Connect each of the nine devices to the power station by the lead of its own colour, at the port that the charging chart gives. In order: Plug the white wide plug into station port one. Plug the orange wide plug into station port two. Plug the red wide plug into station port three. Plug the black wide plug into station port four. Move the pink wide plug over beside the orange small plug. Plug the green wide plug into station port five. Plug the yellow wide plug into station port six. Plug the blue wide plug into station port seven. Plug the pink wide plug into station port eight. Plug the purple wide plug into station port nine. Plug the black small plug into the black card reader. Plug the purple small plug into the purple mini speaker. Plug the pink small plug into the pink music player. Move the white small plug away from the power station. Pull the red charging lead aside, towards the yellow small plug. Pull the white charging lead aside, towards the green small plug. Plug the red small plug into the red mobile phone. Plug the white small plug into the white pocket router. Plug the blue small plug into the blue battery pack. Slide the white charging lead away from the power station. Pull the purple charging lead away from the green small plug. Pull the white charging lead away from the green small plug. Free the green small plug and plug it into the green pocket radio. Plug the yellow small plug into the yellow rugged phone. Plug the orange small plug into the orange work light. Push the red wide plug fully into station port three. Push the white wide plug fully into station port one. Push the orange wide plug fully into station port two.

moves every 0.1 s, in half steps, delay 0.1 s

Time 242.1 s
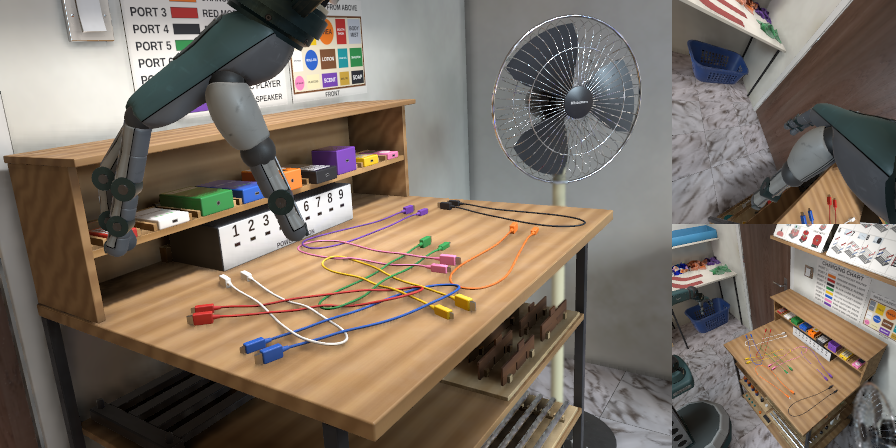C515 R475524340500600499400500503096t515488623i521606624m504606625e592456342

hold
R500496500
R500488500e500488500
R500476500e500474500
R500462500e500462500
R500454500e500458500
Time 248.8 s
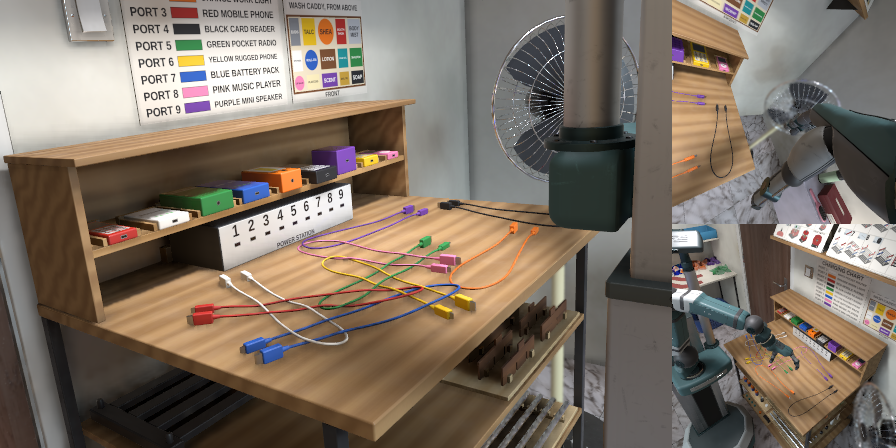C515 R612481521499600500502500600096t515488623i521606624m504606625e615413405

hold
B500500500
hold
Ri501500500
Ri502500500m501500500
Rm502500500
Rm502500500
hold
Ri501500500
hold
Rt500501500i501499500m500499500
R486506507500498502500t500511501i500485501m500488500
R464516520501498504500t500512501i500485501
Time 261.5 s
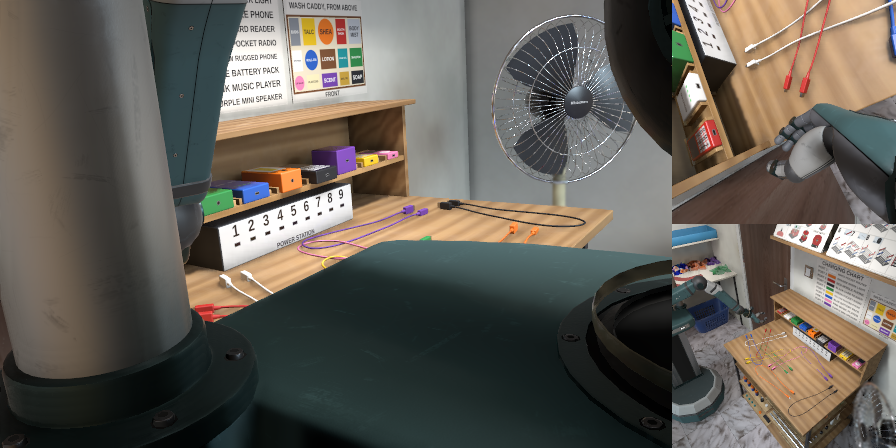C515 R420563434416513553535588533025t515527624i524567626m506567626e485465348

hold
hold
R513502513510494494500
R526506531522488485500
R544510549533482475500
R553512562543478467500
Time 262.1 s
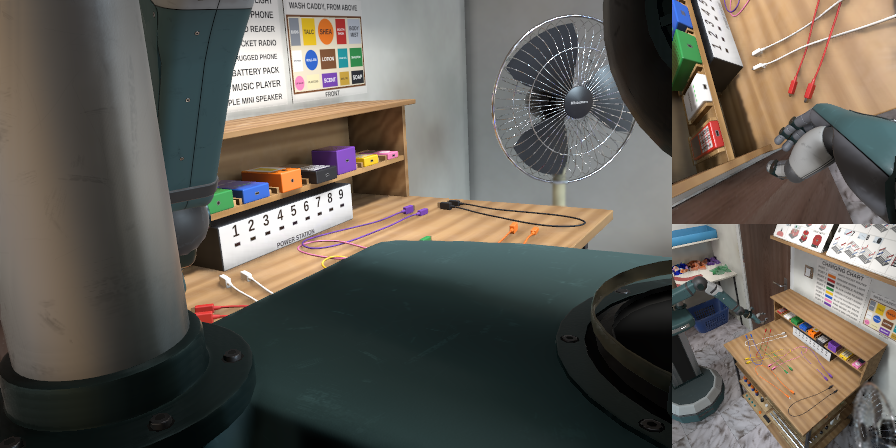C515 R422564437415513550537583541025t515527624i524567626m506567626e487467350

R560512567546476461500
R562512568547478458500
R565510566547480456500
R565510564545482455500
R563510564544484453500
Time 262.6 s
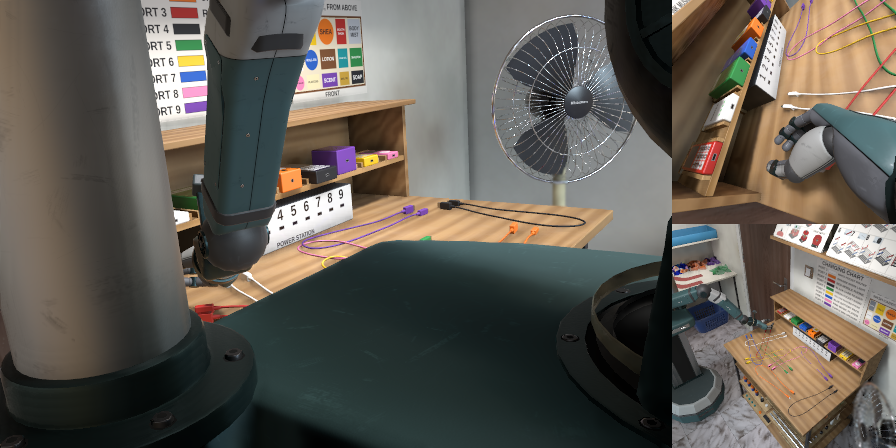C515 R438568454413528540549538579025t515527624i524567626m506567626e496478359

R564510562544486453500
R564510560542488450500
R561510555539490449500
R551508545532492458500
R538506531523496471500
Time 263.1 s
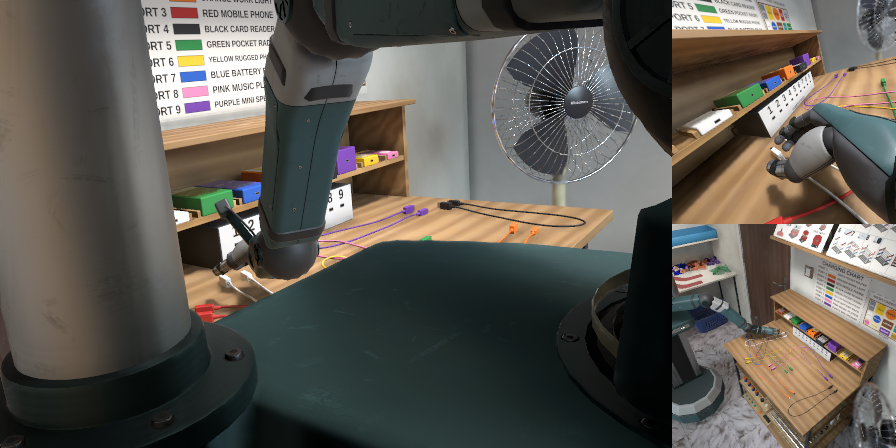C515 R452571469424547544545490589025t515527624i524567626m506567626e502487364

R521502517512498484500
hold
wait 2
R502498500
hold
R502498500
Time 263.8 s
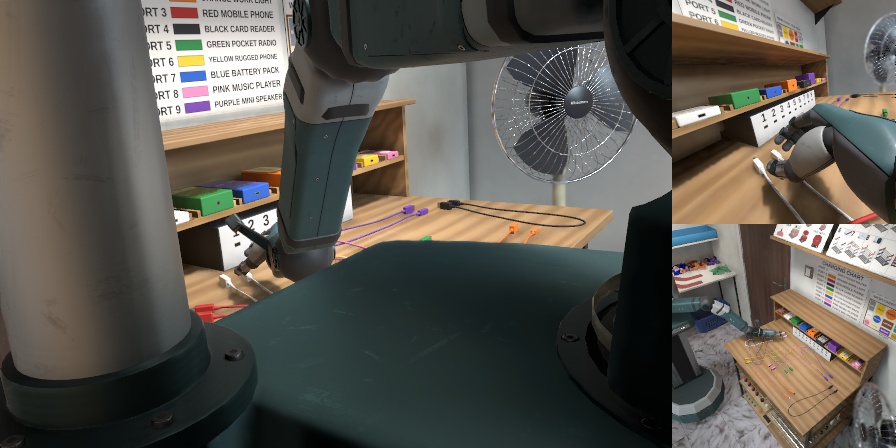C515 R457572473430553548541474588025t515527624i524567626m506567626e504491365

R502498500
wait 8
R500500498
hold
R500500500
hold
hold
R490506506
R478512513502498500500
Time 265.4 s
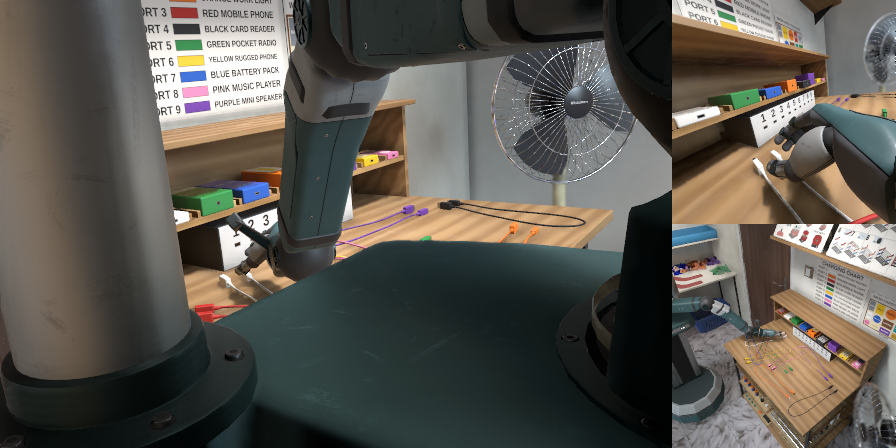C515 R457572474430553548541475588025t515527624i524567626m506567626e504492365

R464522522502496500500
R459526525500496500500
R462528522500496500500
R473524518
R483520512500498500500
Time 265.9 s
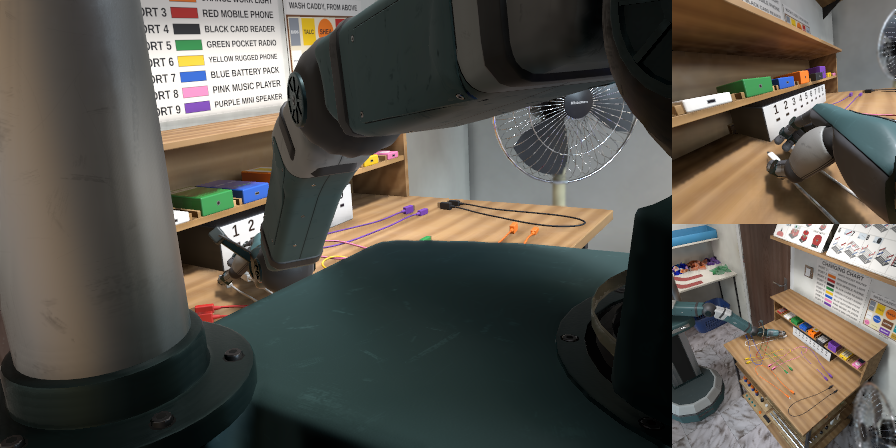C515 R447579479428553546538474589025t515527624i524567626m506567626e502509363

R490514506
R497506503
hold
hold
Rt499505500i500494500m500495500
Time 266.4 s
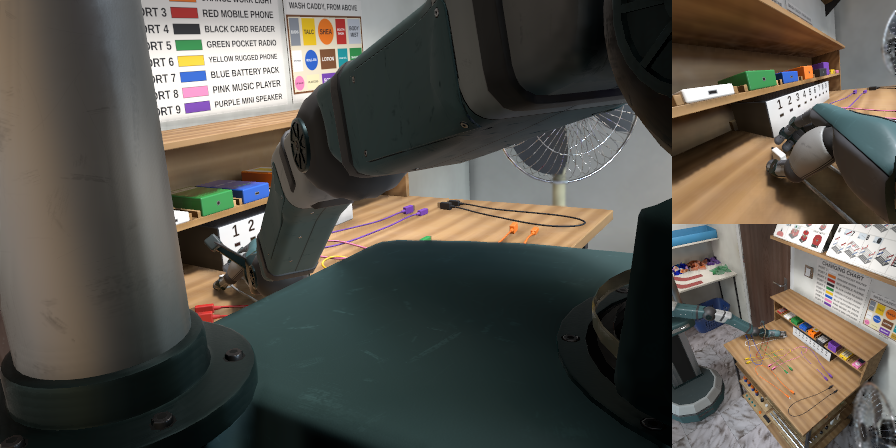C515 R446580480428553545537474589025t516527624i524567626m506567626e502514363

hold
Rt499505500i500493500m500494500
Rt500504500i500493499m500494499
Rt500504500i500493499m500494499
Rt500504500i500494500m500494500
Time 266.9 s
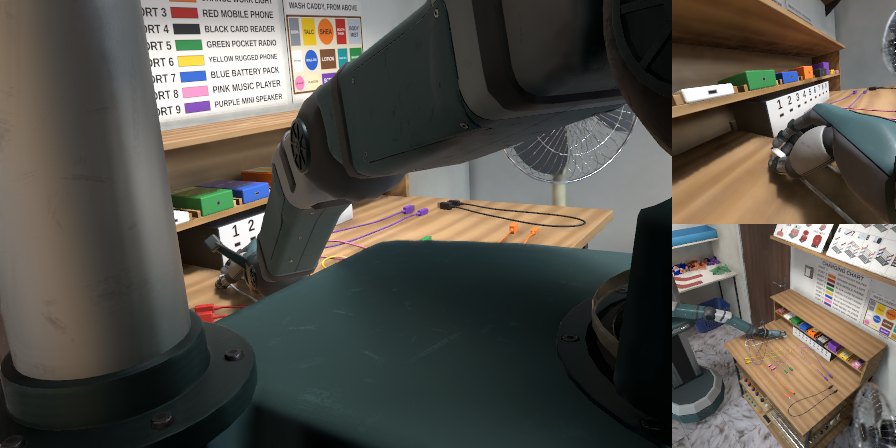C515 R446580480428553545537474589011t515533624i524558625m506559625e502514363

Rt499500500i500495500m500495500
Rt500499500i499494500m500495500
Rt500504499i499496499m500498499
Rt501513496i498495497m500496497
Rt502520493i498492496m499494496
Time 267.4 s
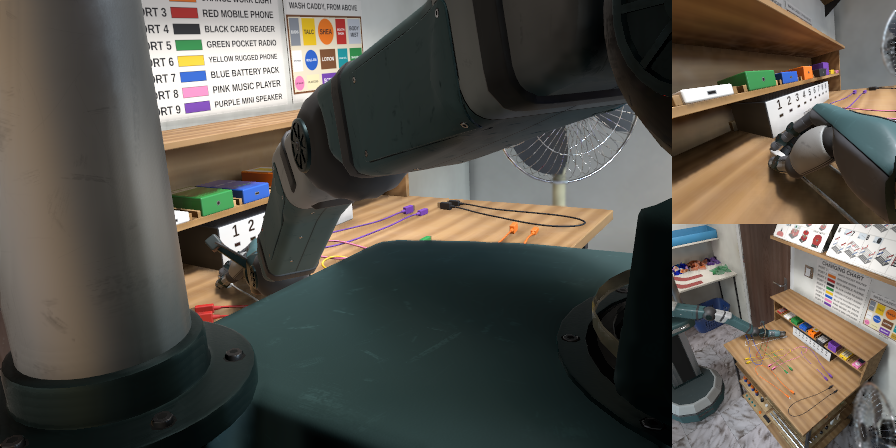C515 R446580480428553545537474589006t515534624i524555626m506555625e502514363

Rt502520493i498491496m499493496
R500496498t501516494m499492496
R498472500i497490496m500491496
R498450500t500510496i497492497m500492496
R500456500t499508497i499497499
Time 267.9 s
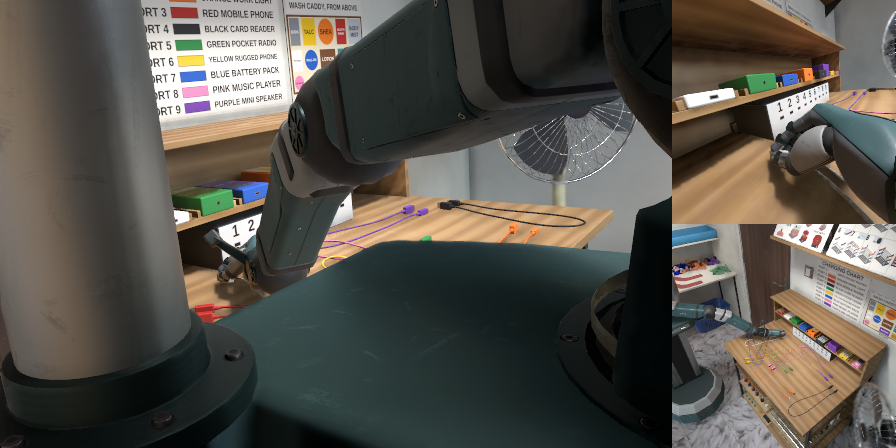C515 R446575480428553545537474589000t517539623i523551624m506556625e502507364

R500482500i499498499
hold
hold
R500512500
R500526500t498508497
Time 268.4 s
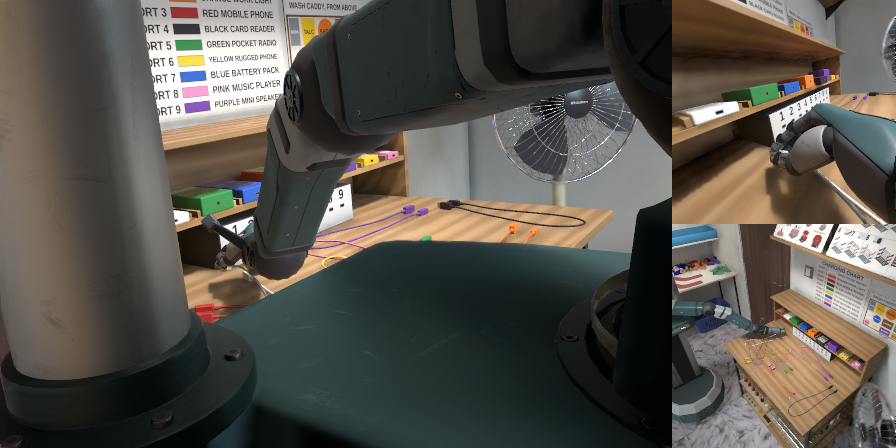C515 R446573480428553545537474589000t516539623i523552624m506556625e501505364

R500536498
R500532500t499506498i500498499m500494497
R502520500t500502499i500499500m500498499
R502508500t500499500i500501500m500501500
Rt500497500i500504500m500503500
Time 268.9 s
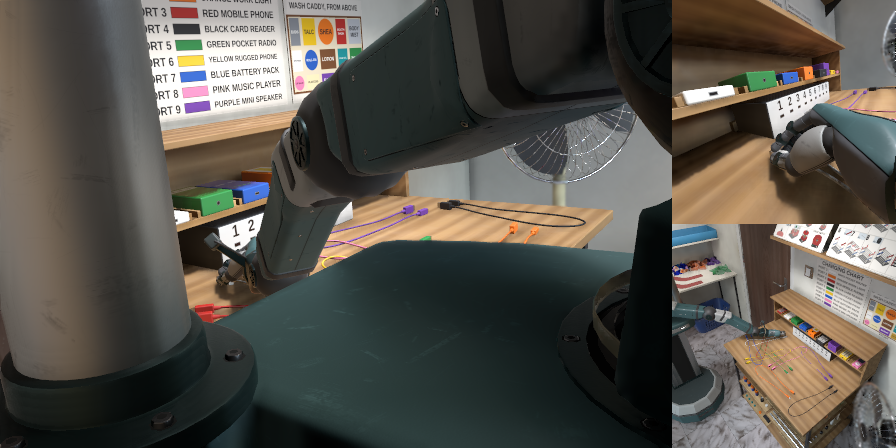C515 R446580480428553545537474589001t517538623i524552625m506556625e502513363

Rt500495500i500506500m500505500
Rt499493501i500511501m500507500
Rt499495501i500511501m500505500
Ri500510501
R500498498i500503500
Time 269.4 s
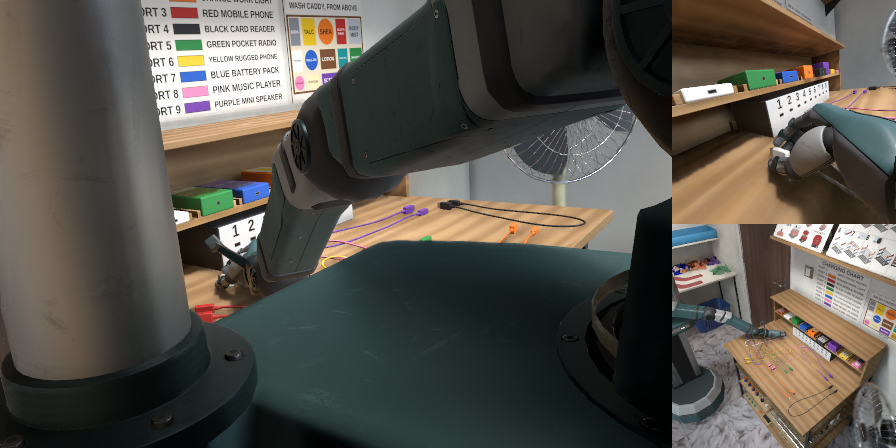C515 R446580480428553545537474589018t516531624i524565625m506564625e502514363

R508500494i500499500
R512502491i500497500
R512502494
R504500499500500500500t499499500
hold
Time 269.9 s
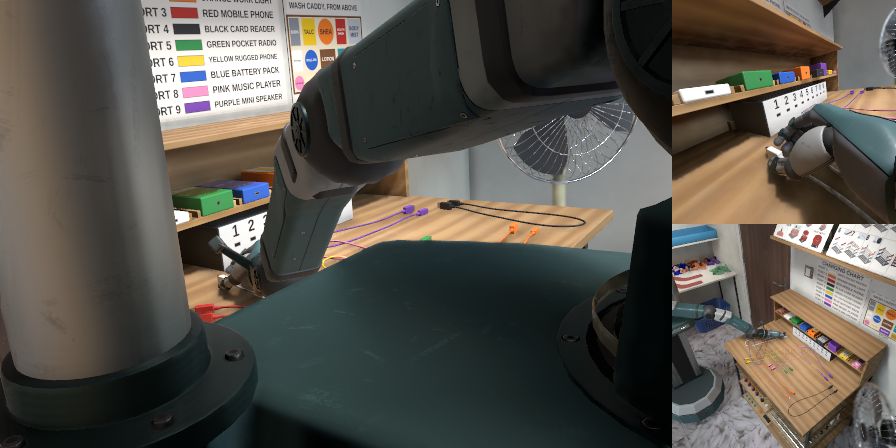C515 R448580479428553546538474589018t516531624i524564625m506564625e502511363

Rt499504500i500495500m500495500
hold
Ri500494500m500495500
Rt499504500i500494500m500495500
Rt500499500i500499500m500495500
Rm500495500
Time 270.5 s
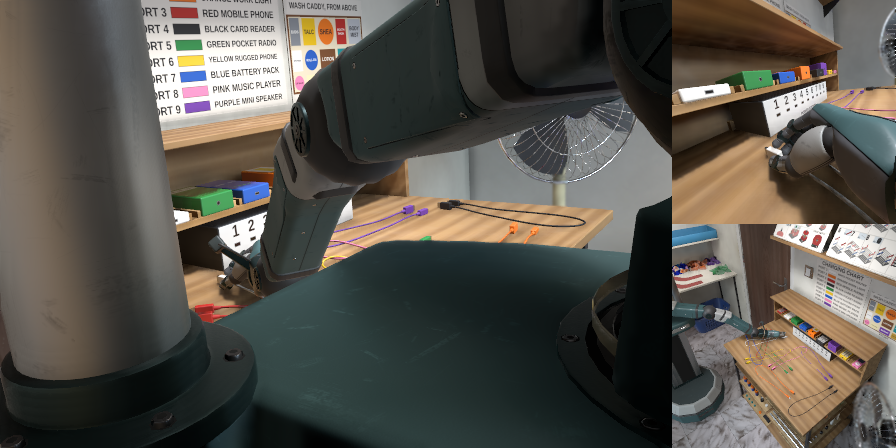C515 R448580479428553546538474589009t515534624i524558626m506558625e502511363

R500502498m500495500
Rt500502499i499497499m500499499
Rt500509498i499494499m500496498
Rt501515495i498491497m499493495
Rt502518494i498490496m499491495
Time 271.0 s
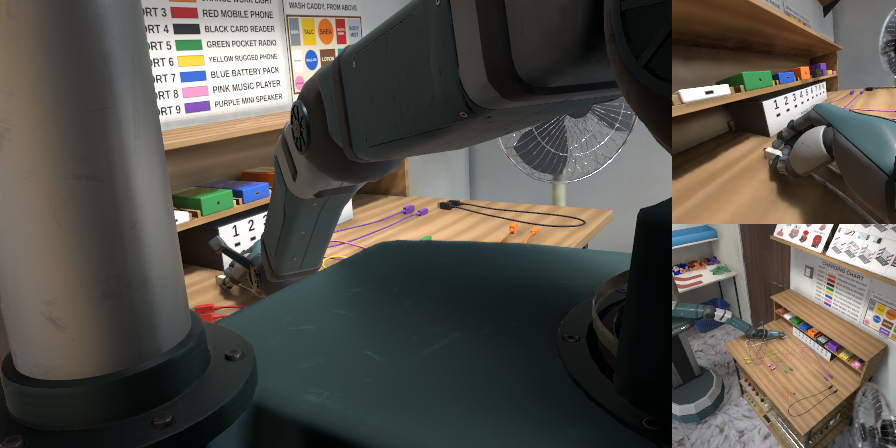C515 R448580479428553546538474589006t515535624i524557626m507555626e502510363

R500502500
R500486500t501515495m499491496
R500458500
R500450500t501512496i499494498m500492496
R500470500t500508497i500497499m500493496
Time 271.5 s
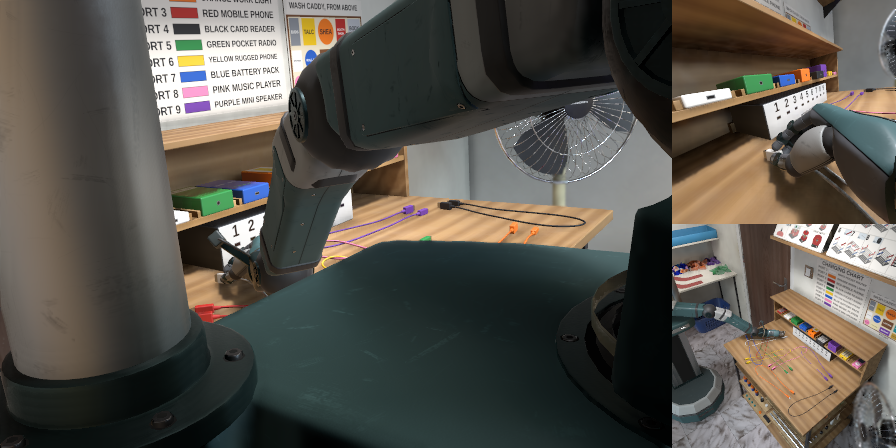C515 R448575479428553546538474589001t516538623i523553624m506555625e502503364

R500492500
hold
Rt499509497
R494498490
R481496477500496500500
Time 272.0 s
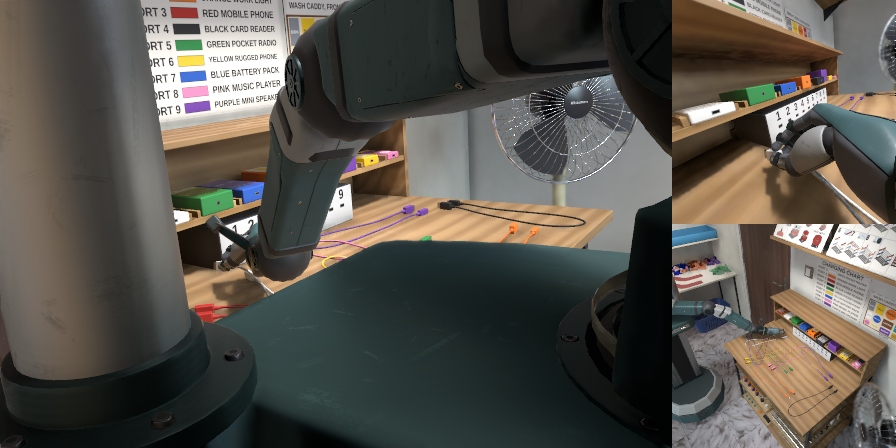C515 R448573479428553546538474589001t516537623i524553624m506555625e502501364

R462494458500492500500
R447492438500490500500
R439490426500488500500
R437490419500486500500t499511496m500492496
R435492419500486500500t499513496i499497499
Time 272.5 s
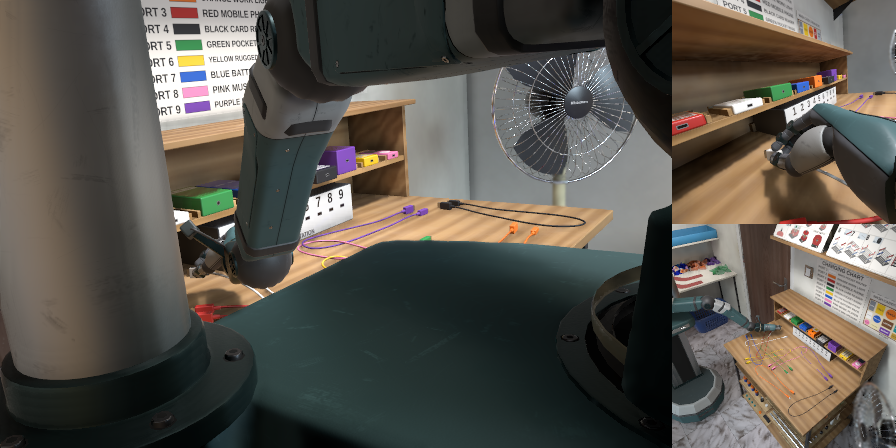C515 R437571465425553540531474591001t516537623i524553624m506555625e495490361

R435492417500486500500t499514495i499496499m499491496
R444492425500488500500
R456494441498490500500t499515495i499495499m499489495
R470496462
R484498482500496500500t498509497i499498499m500491496
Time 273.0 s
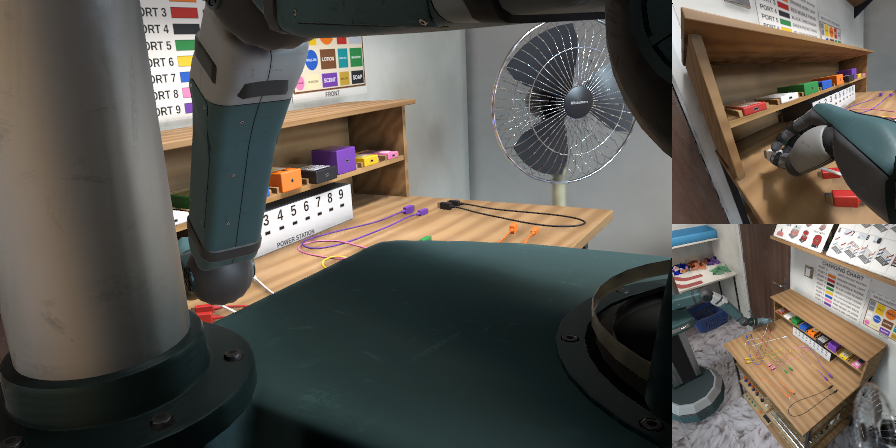C515 R424570447422553532521474594000t516538623i524552625m506555626e489482356

hold
hold
hold
hold
hold
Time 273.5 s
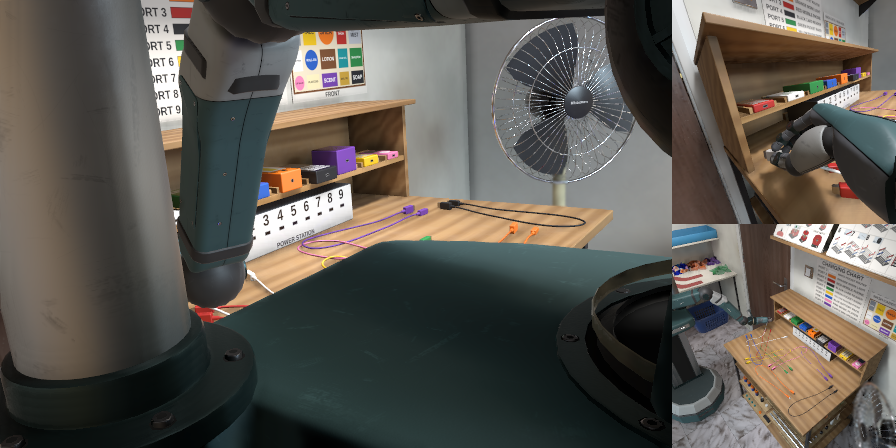C515 R422570445421553532520474594001t516538624i523553624m507555626e488482356

B505500500
B515500500
R501500502 B526500500
B536500500
B545500500
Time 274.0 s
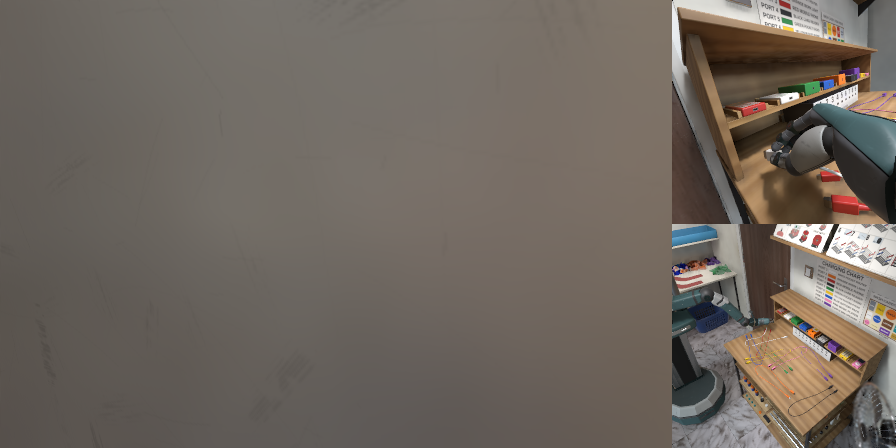C515 R428569453421553532520474594001t516538624i523553624m507555626e494482364

B554500500
B560500500
B565500500
B569500500
B571500501
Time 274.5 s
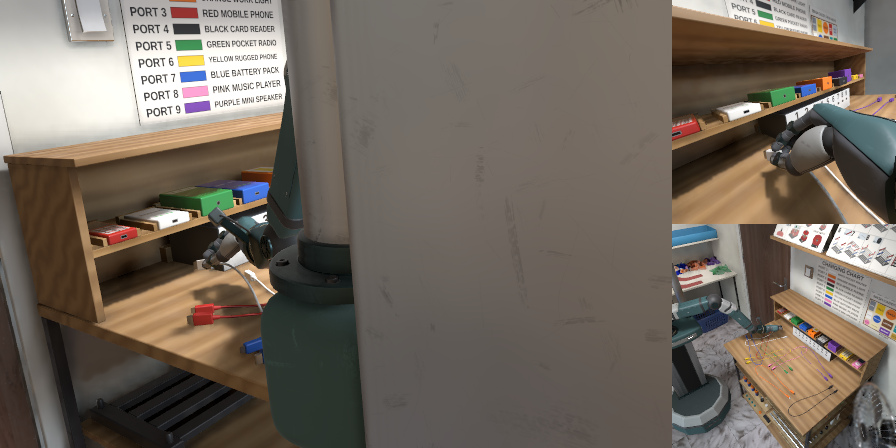C515 R447569478421553532520474594001t516538624i523553624m507555626e513482389

B570500501
Ri500499500m499491495 B568500500
B564500500
B559500500
B552500500
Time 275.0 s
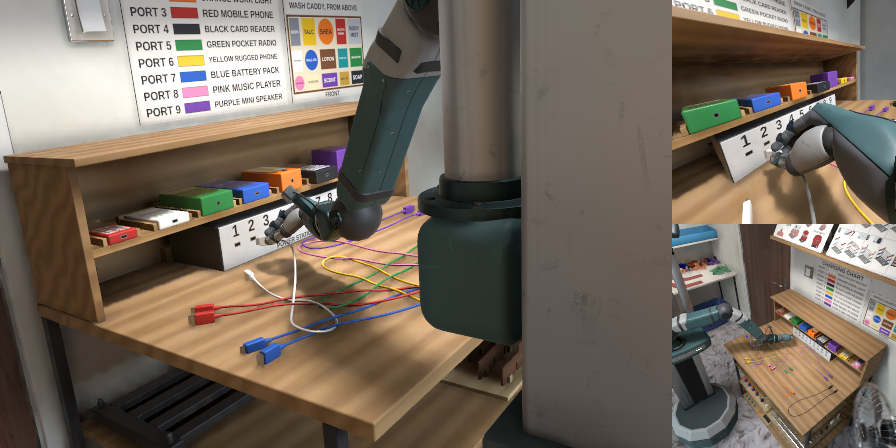C515 R468570505421553532520474594001t516538624i524553625m506555626e534482416

B544500500
B534500500
B524500500
B513500500
hold
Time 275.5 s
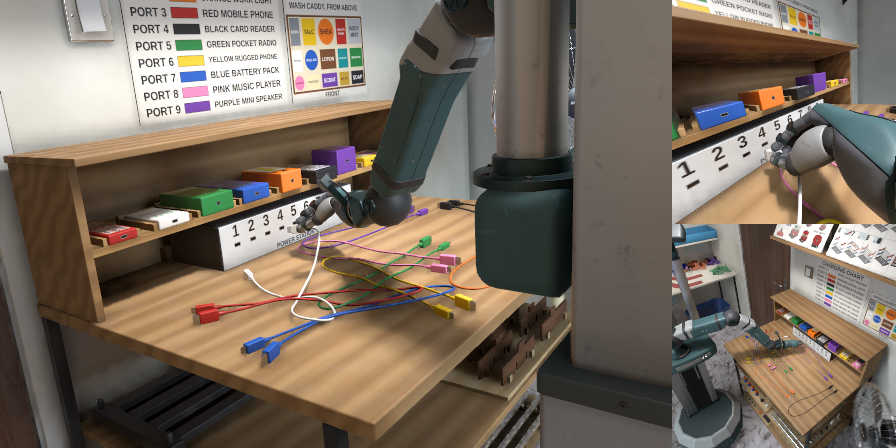C515 R478570518421553531520474594001t516538624i524553625m506555626e544482429

hold
hold
hold
hold
R489500487500498500500
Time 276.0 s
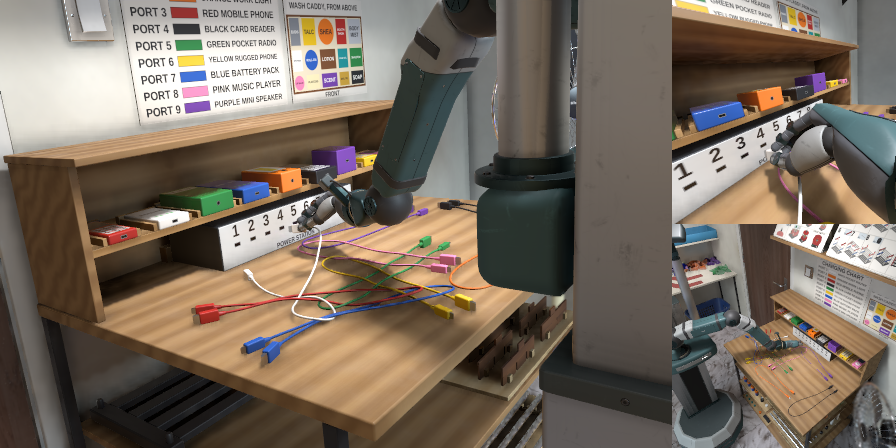C515 R478570518421553532520474594001t516538624i524553625m506555626e544482429

R476500472500494500500
R462498452500492500500t497510496
R453500438500488500500
R447500430500488500500
R446500432500488500500
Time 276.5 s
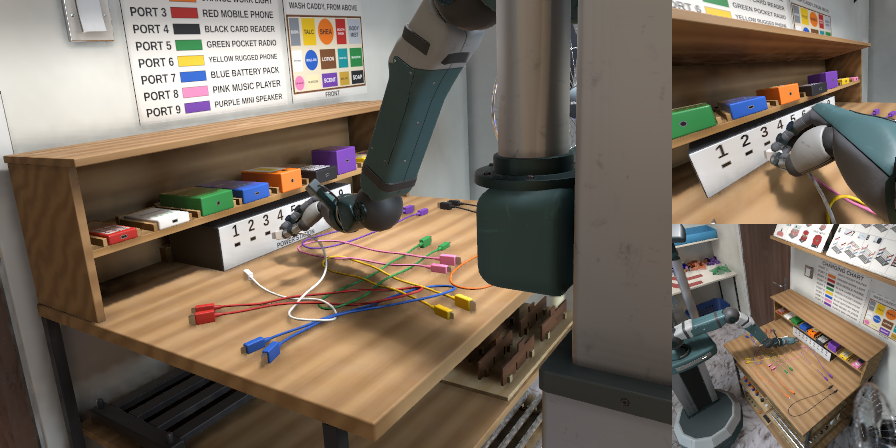C515 R469570506419553525513474596001t515538624i524552625m506555626e539480424

R455500444500490500500
R468500460500492500500
R483500477
hold
hold
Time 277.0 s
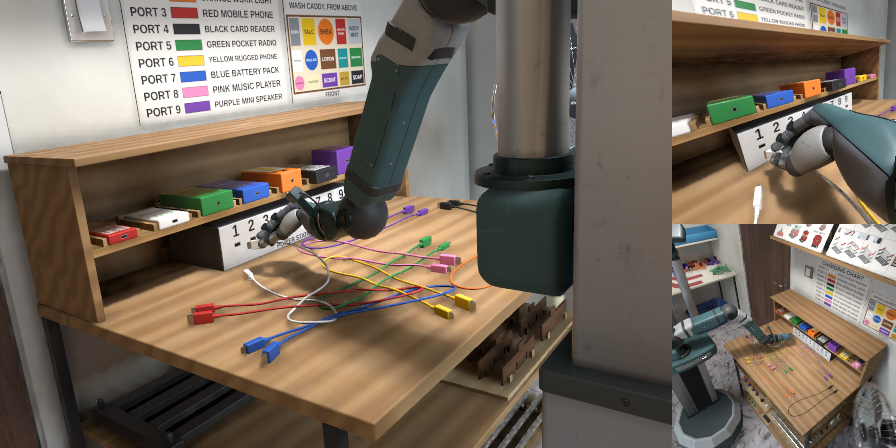C515 R462570497418553521507474596001t515538623i524552625m506555626e536478421

hold
hold
hold
R499500498
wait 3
B505500500
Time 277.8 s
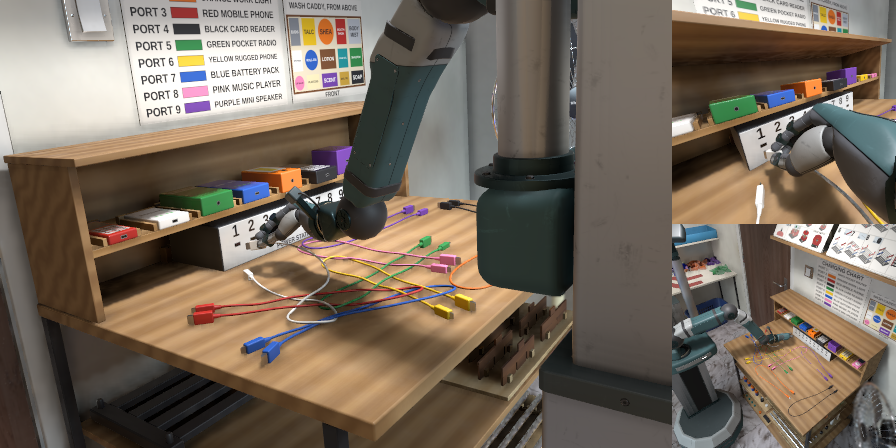C515 R461570496418553520507474596001t515538623i524552625m506555626e535478421

B517500500
B533500500
R503500505 B544500500
B547500501
B541500501
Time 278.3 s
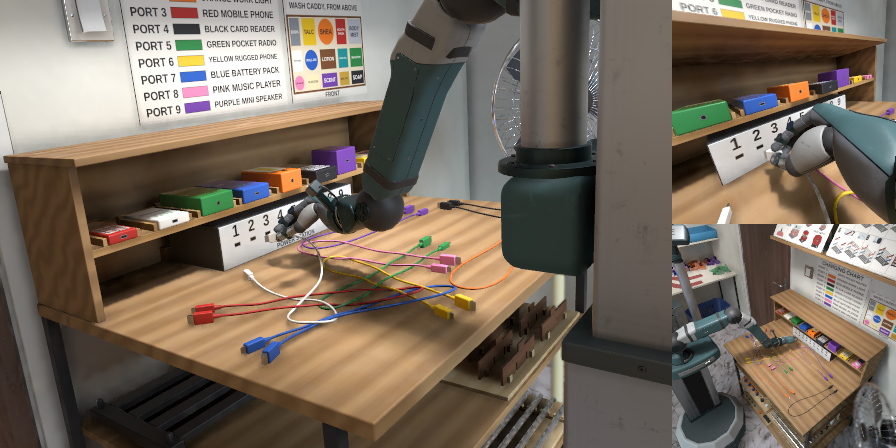C515 R472570510418553521507474596001t515538624i524552625m506555626e546478434

B527500500
hold
hold
hold
hold
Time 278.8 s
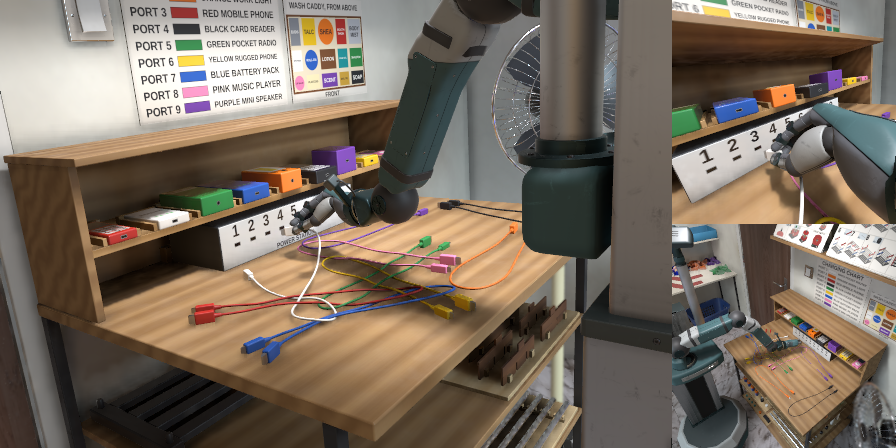C515 R475570515418553520507474596001t515537624i524552625m506555626e550478440

hold
hold
R497500493490502508500
R497502487478506515500
R493502476464510524500
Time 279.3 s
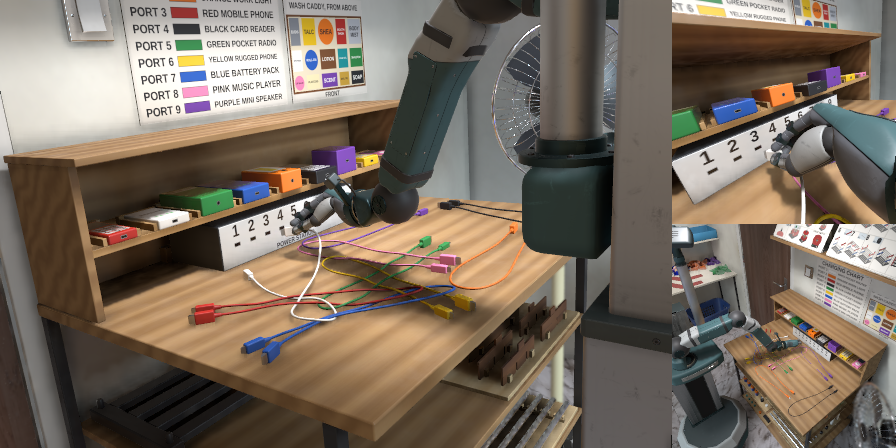C515 R475570514415550518510482598001t515538624i524552625m506555626e549478439

R491502469454514530500
R489502467449516533500
R490504465447518533500
R488504462448520531500
R488502462448522531500
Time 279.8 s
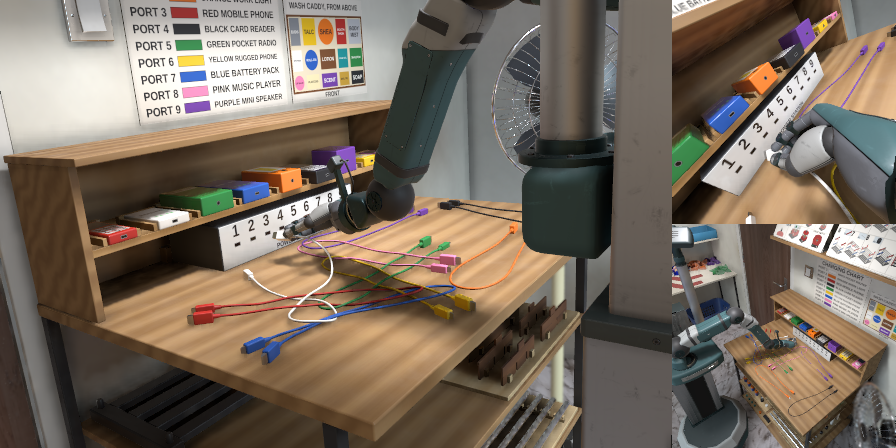C515 R472570505406531513523530592001t515538623i524552625m506555626e547473436

R488502462446522528500
R488502462447524527500
R489504460449526527500t498511496m499490495
R486502464451526525500i499500500
R481506477459522517500
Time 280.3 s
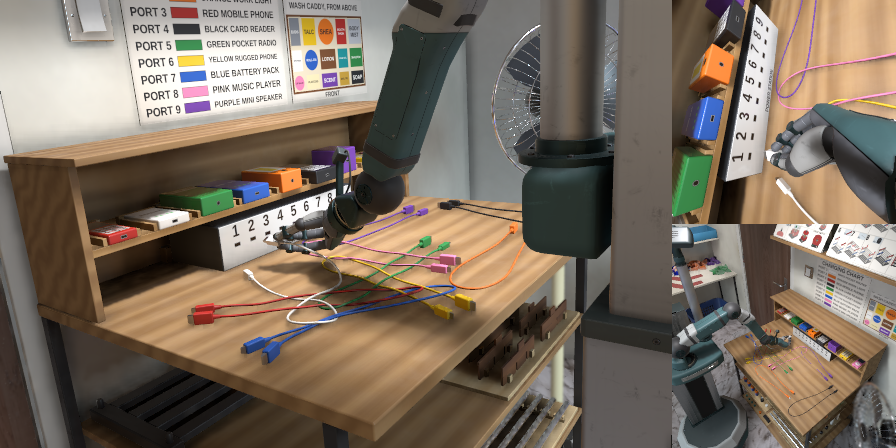C515 R469570496404516523527571565001t515538623i524552625m506555626e545469432

R473510492471516512500
R474512504
R479510511496502501500
R488504507
R495500503500500500500
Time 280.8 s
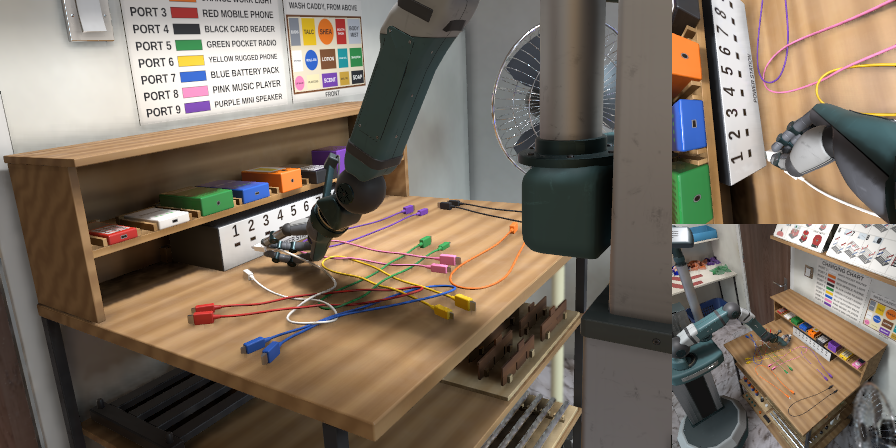C515 R464572496405514530527583549001t515538623i523553625m506555626e542471430

R500500500
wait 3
Rt497510496
hold
hold
R492500506
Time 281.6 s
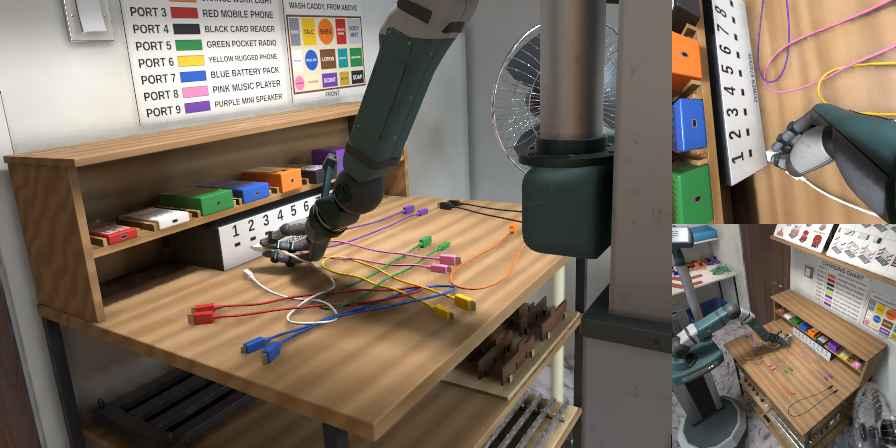C515 R463573496405513530527583549001t515538623i523553625m506555626e542471430

R484498515498500500500
R479498518
R479496518498502500500
R479496518498502500500
R479498518498500500500
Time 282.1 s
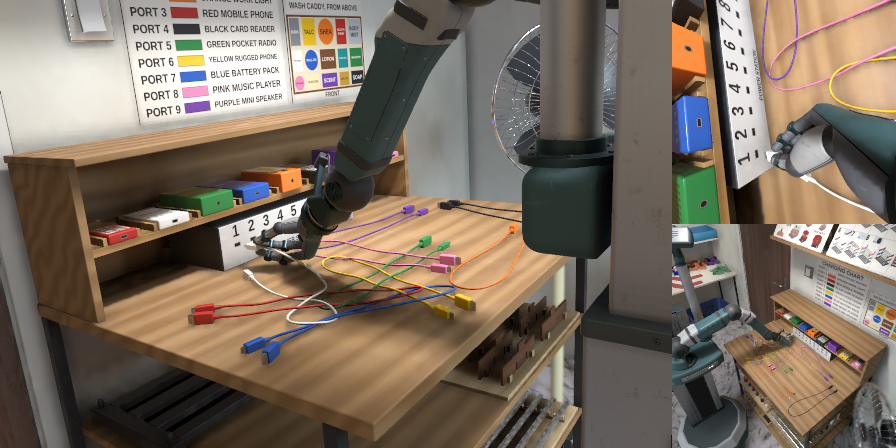C515 R459572500406514530528584547001t514538623i523553625m506555626e541475430

R487498511498500500500
hold
hold
R502500500500500500500
hold
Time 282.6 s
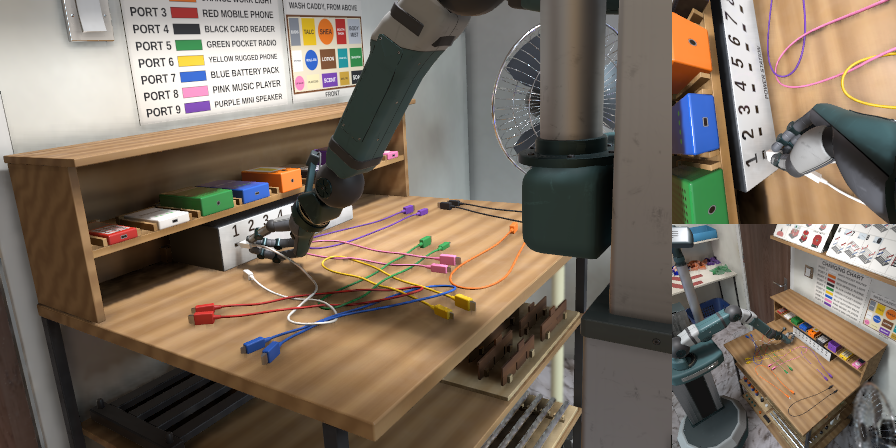C515 R457572502406515530528584547001t514538623i523553625m506555626e541476431

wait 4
R498502501
R495504503
R495504503
R496502501
R495500503
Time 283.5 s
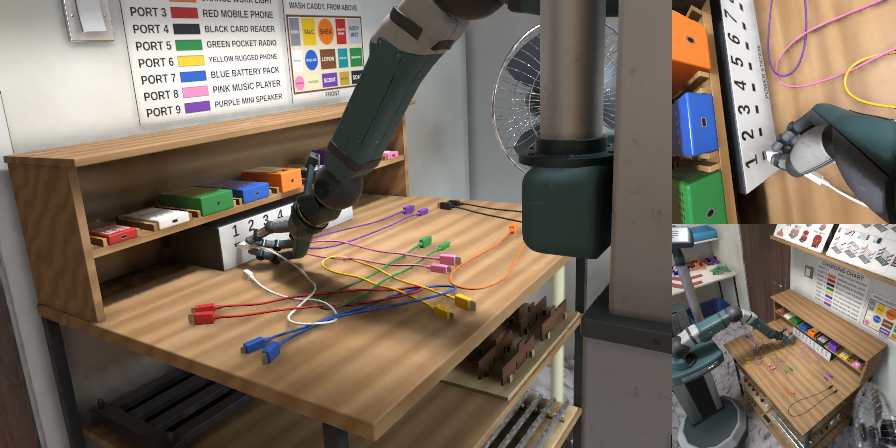C515 R456573503406515530528584547001t514538623i523553625m506555626e541477431

R495498505
hold
Ri501499500
Rt498513495m500489494
Rt498514495i500498499m500488494
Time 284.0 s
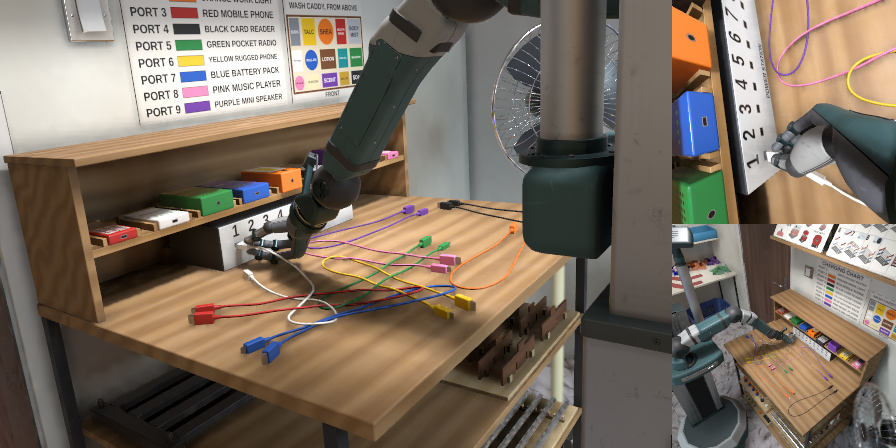C515 R455573503406515530528584547001t514538623i523552625m506555626e541478431

R498500501t499518493i499496498m500486492
R496500501495504505500t500521492i499495498m499485492
R495500503492508506500t500521491
R493498504502498500500t499522491i499497499m496487493
R490496508512488493500m496486493
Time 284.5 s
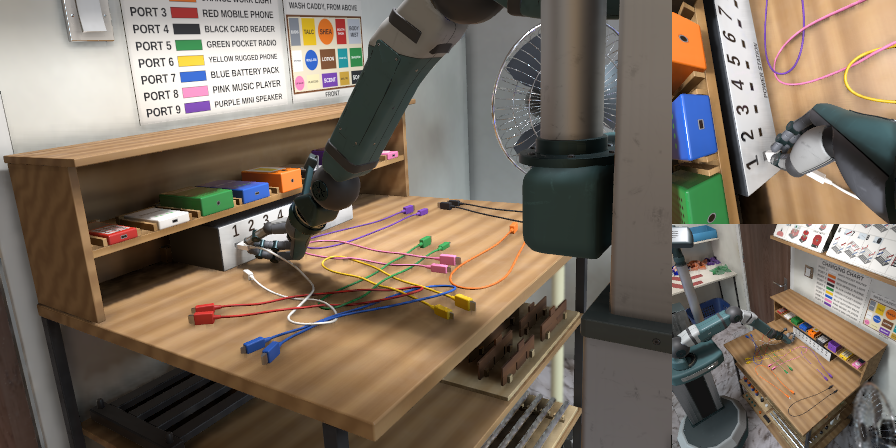C515 R455573503406514532528586543000t515538623i524551624m509555625e540478431

R486498509508492494500t500521491m496485492
R483498510500500502500
R481498510i499496498m499483491
R484498507
R488494509t502517493
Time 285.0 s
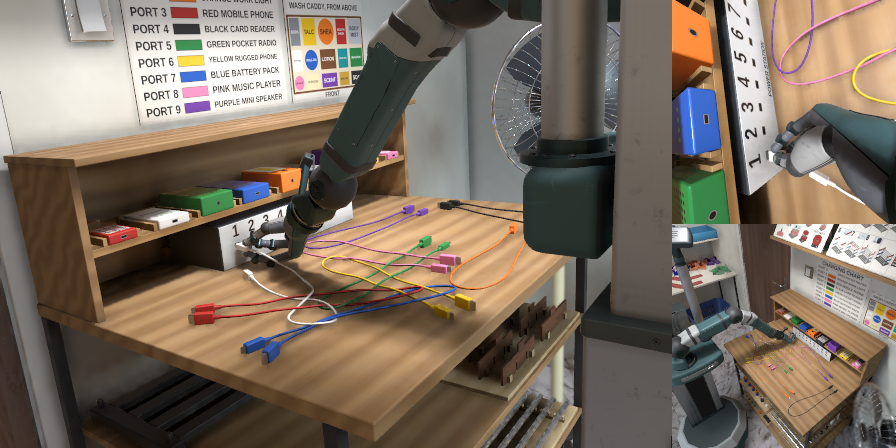C515 R454573504406515529528584547000t514541622i524551624m505557626e540480431

R489494512t502519492i497491496m497486493
hold
R492496506
hold
R491498502500500500500
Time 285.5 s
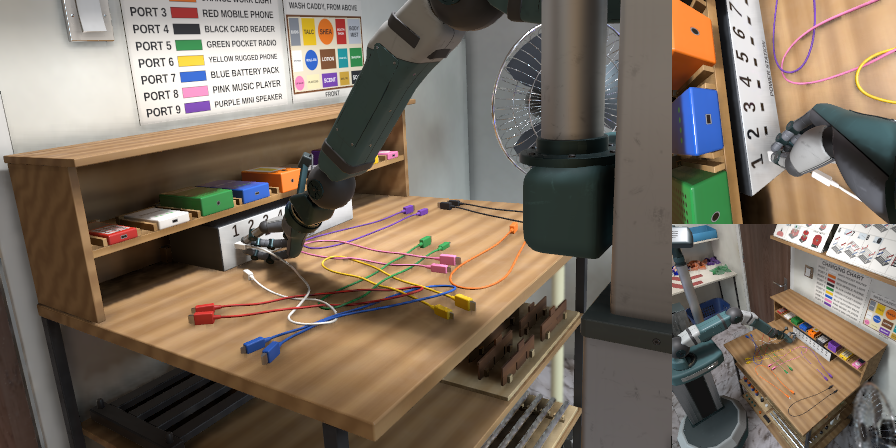C515 R453573504406515530528584547000t516540622i524551624m505556625e540480431

hold
hold
R498500500t501518493i498492497
R505500495t500517493i498493497m501488494
R505500495t500515494m501488495
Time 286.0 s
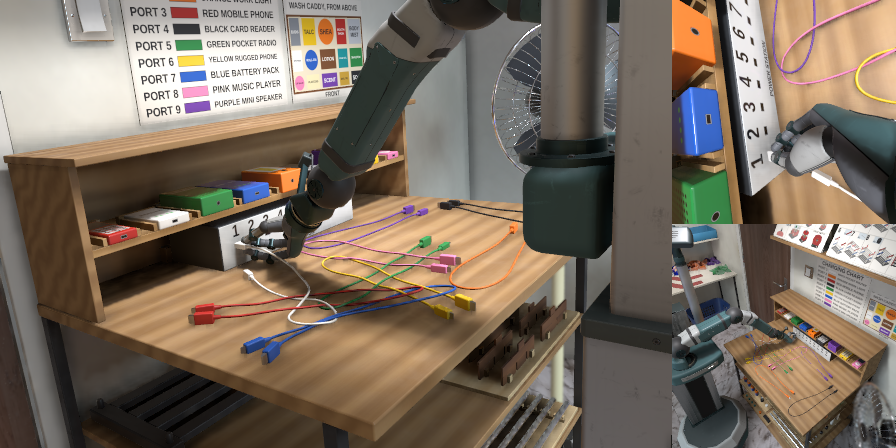C515 R454573504406515530528584547000t516540623i524551624m506556626e540479431

Ri498494497m500488495
Rt499515494m498489495
Rt498514494
hold
R498500501
R495500503t499510496i498496498m500491495
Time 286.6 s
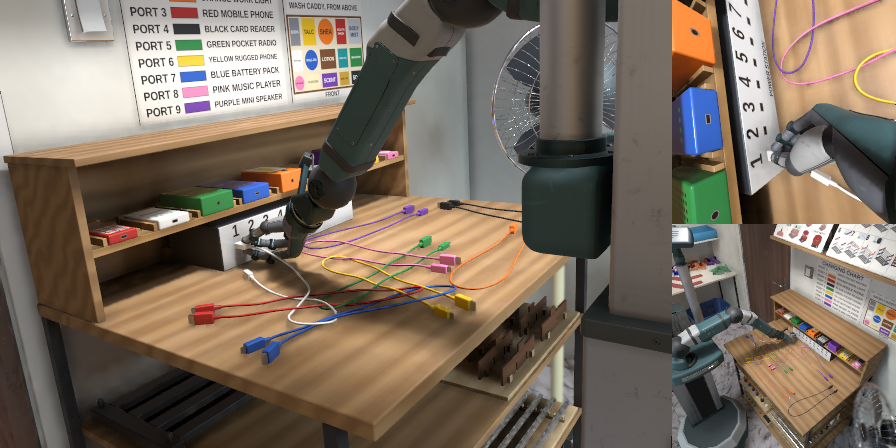C515 R454573504406515530528584547000t516540623i524552624m505556626e540480431

Rt500504499i500499500m500497499
R498500500t500499500i500502500m500502500
Rt500497500i501504500m500504500
Rt500495500i501507500m500507500
R500500500t499490501i501511501m500509500
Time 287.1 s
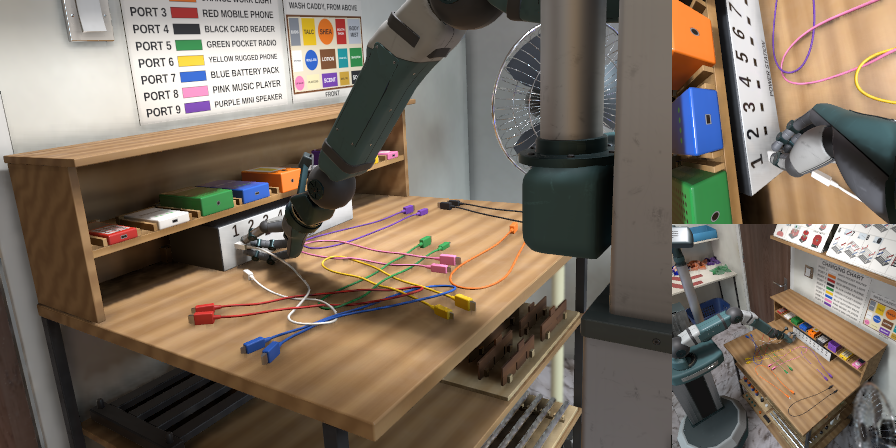C515 R453573504406515530528584547006t516537623i524555624m505560626e540480431

Rt499491501i500510501m501506499
Rt499495501i499506501m501502499
R502502499
R509500496
R518498494500502500500
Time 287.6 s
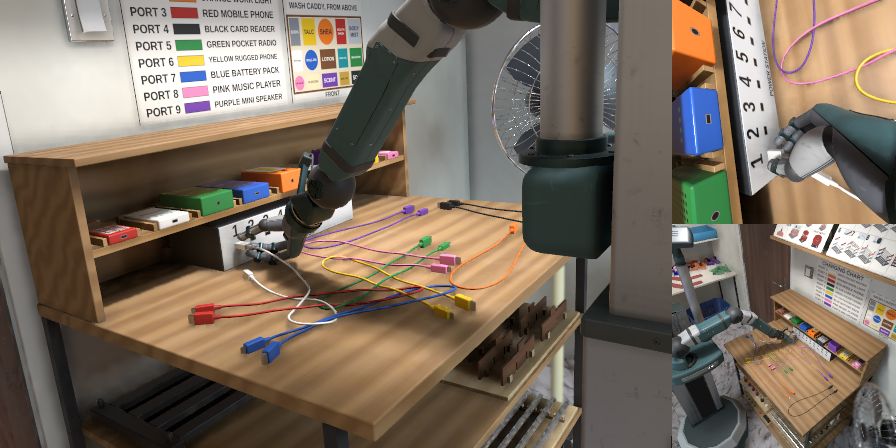C515 R454573504406515530528584547020t515529624i524565625m506564625e540479431

R529492490
R538486488500504502500
R544476490
R545470492500504500500
R538470495
